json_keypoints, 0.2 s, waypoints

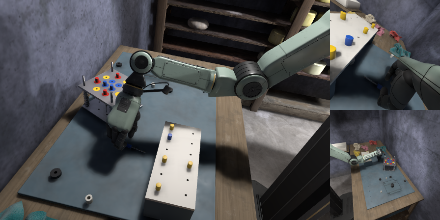R 689 201 920, -1 0 -100, 22 97 0, 11, tips 22 35 128, 23 78 131, 8 52 90, -13 48 80. Base. Camera 547 664 1493, 5 -75 -66, -98 -17 12
{"arm": {"points": [689.4, 201.2, 1039.6, 685.1, 185.8, 919.6, 692.1, 216.3, 919.5], "thumb": [21.9, 34.7, 128.3], "index": [23.3, 77.8, 130.7], "middle": [8.4, 52.5, 89.7], "ring": [-13.3, 48.5, 79.7]}, "base": [0.0, 0.0, 0.000]}

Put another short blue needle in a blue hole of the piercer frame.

{"arm": {"points": [689.0, 201.2, 1021.8, 684.9, 185.7, 901.9, 691.7, 216.5, 901.8], "thumb": [22.0, 35.1, 128.3], "index": [22.7, 77.8, 130.7], "middle": [8.3, 52.5, 89.0], "ring": [-13.3, 48.9, 79.5]}}
